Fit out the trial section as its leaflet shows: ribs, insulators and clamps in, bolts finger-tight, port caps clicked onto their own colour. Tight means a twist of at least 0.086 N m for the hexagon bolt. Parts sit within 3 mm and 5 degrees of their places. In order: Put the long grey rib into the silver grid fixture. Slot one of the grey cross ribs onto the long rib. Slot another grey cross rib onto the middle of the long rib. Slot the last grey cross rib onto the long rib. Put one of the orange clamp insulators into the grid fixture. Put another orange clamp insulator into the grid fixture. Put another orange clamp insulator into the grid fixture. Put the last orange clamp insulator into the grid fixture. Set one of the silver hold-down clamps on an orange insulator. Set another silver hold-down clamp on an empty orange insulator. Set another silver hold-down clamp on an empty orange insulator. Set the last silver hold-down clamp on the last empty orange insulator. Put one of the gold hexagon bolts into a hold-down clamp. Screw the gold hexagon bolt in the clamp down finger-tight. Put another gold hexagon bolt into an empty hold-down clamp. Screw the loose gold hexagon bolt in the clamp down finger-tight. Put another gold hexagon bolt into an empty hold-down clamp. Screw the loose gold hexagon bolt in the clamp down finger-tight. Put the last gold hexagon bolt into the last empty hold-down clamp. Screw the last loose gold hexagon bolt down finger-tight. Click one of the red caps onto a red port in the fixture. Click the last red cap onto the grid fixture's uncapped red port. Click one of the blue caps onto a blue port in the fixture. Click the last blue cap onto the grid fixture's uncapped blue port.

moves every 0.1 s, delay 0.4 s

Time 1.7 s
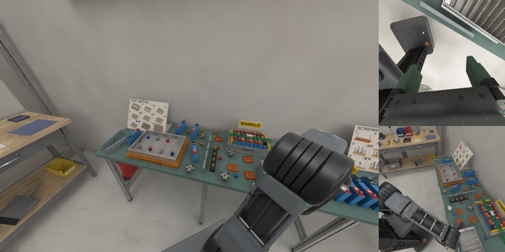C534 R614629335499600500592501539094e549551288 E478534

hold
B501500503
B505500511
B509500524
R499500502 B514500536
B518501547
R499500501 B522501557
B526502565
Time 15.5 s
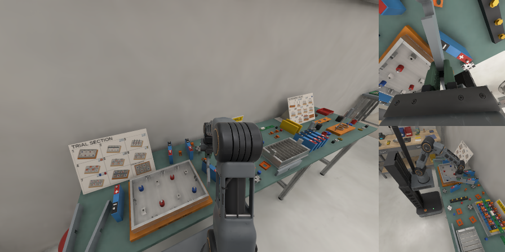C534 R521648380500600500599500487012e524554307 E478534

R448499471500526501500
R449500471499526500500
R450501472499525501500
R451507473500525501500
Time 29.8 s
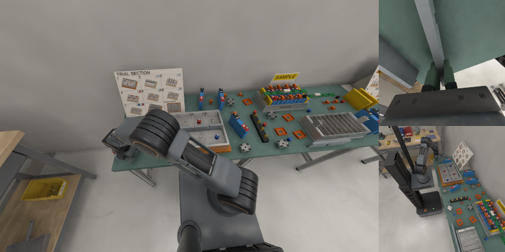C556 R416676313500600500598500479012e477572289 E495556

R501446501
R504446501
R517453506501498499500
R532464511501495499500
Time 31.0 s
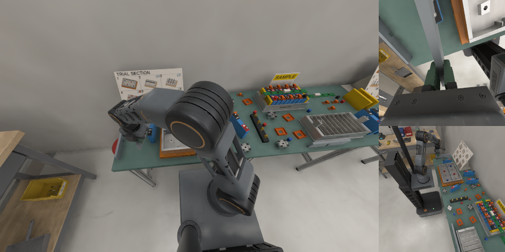C556 R441641321499600499600501490012e503549284 E495556

R550505517501493500500
R547510515501494499500
R536515512501495499500
R524519509
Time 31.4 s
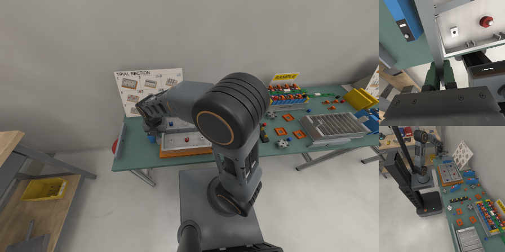C556 R462641329500600498600500502012e515544283 E495556

R512519505
R505515502502499500500
R501508500
R501502500
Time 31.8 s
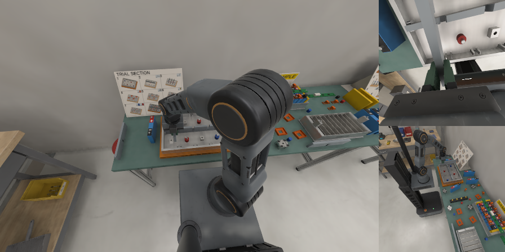C556 R479646334500600498600501510012e521542284 E495556

hold
hold
R500499500
R500501499502500499500
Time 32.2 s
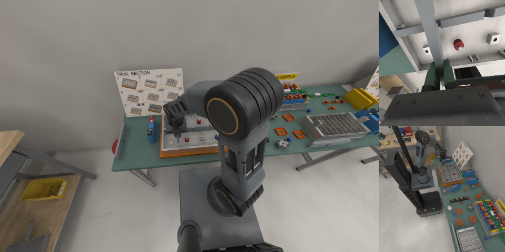C556 R482652335500600499599500511012e520543287 E495556

R501502498504500499500
R502503497504499499500
R503503497504499499500
R502504498503499499500
R501504499
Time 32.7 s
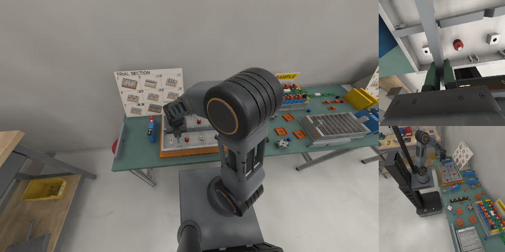C556 R482652335501600500599499511012e520543287 E495556

R501504499502500500500
R500504500
R500504500
R500505500
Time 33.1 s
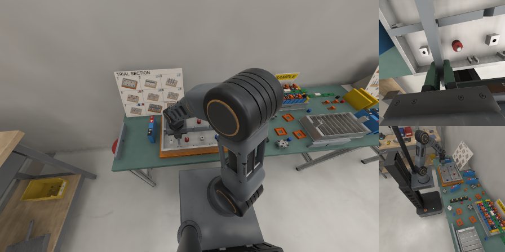C556 R483654334502600504599497513012e520543286 E495556

R501505500
R501505500
R501505500
R500505500
